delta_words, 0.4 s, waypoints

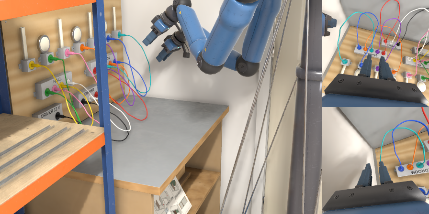R -5 462 2096, -56 71 43, -61 0 -79, 24. L -61 348 1912, -64 71 30, -38 6 -92, 24. Base. Camera 690, -1 32 95, 100 2 0

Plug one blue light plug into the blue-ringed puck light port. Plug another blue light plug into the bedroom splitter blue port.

R right 0 L right 7 down 3 near 9 tipnear 3 tipleft 1 B500500500
